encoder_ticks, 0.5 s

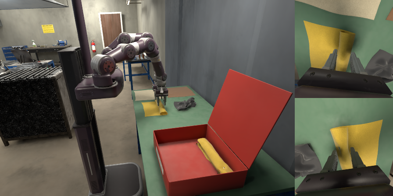R joints -35 73 -3 87 1 24 -55, 428 75 62, -1 0 -100, -100 0 1, 41. L joints 1 51 28 91 -1 11 -89, 429 194 62, -1 0 -100, 100 0 -1, 41. Torso joints 878. Base. Camera 187 -1088 631, 10 91 -40, 99 -13 -4
1644,2877,2013,3034,2058,2321,1420,41,2054,2631,2366,3079,2035,2168,1030,41,878,0,0,2048

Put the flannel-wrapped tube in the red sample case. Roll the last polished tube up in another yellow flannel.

1655,2906,2004,2989,2056,2347,1410,6,2055,2660,2352,3042,2040,2190,1024,6,878,0,0,2048
